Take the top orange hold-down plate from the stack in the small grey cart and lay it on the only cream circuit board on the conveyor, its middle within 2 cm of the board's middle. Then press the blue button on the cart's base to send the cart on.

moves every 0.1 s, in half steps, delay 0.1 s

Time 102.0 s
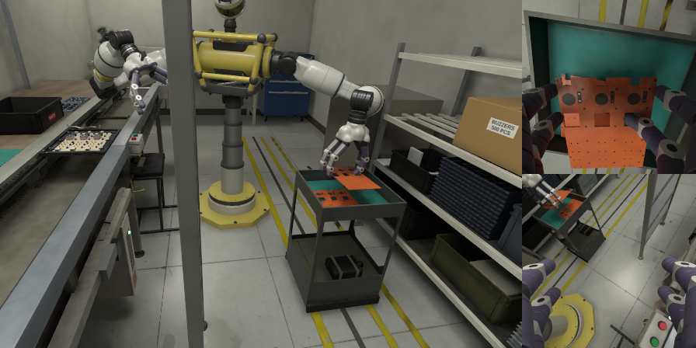C527 R387589604559573465433521429194t529390735i529609735m471609735r471391734e271597702 L609654582495600496595506532172t529594734i529397734m471398735r471542737e661591691

R499504487513526499500 L408472505496526498500e502446460
R500502488511522498500 L419480503496522500500e502440464
R499502491509518499500 L434486501497518502500e493482472
R499502494507516500500 L437488502495516503500e483526475
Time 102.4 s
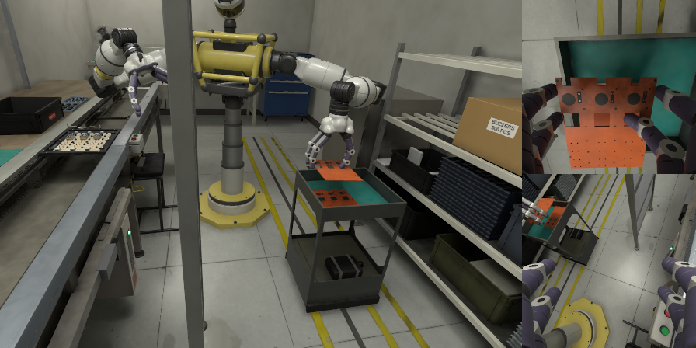C527 R386590601553576463421529447194t529390735i529609735m471609735r471391734e272595699 L592648583500600494599501515172t529594734i529397734m471398735r471541737e662578682

R501502490507518500500 L431490501495518503500e476546470
R503506489511522498500 L421490504496520500500e471550461
R501504490511524498500 L414484504495522499500e460556451
R503506489511526498500 L406482506495524499500
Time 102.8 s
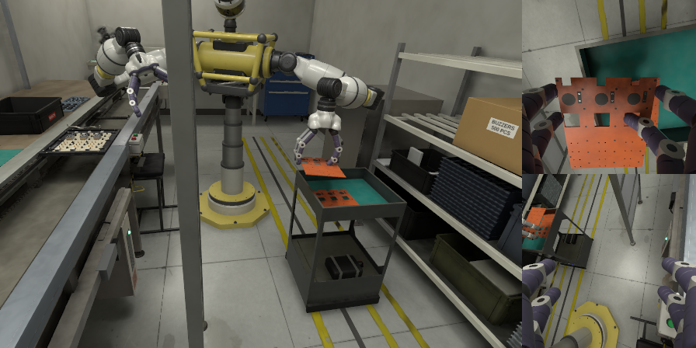C527 R386591599547579461414533462194t529390735i529609735m471609735r471391734e274593695 L576645583499600490600501501172t529594734i529397734m471398735r471542737e657587674

R504504486511528498500 L402482506494526497500
R505506488512530497500 L401484504494526497500
R503506489511530498500 L401484504495526499500
R505506488511528498500 L401484504495526499500
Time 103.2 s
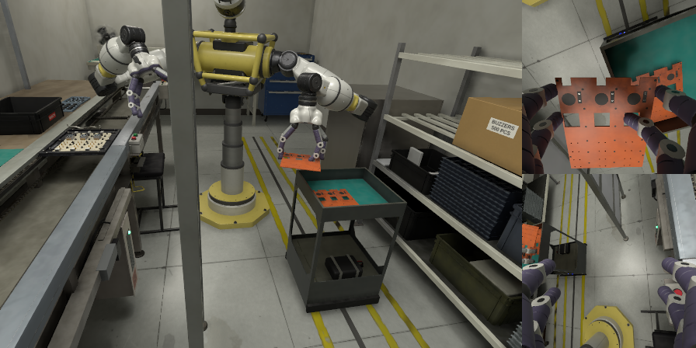C527 R387592596540582459408537485194t529390735i529609735m471609735r471391734e277590690 L555641584501599485598497482172t529594734i529397734m471398735r471541737e644600660

R505506488510528497500 L402482506494526497500
R505508488508528498500 L402482506494526497500
R505508488509530499500 L399482505495528499500
R505506488509530499500 L402484506495526499500
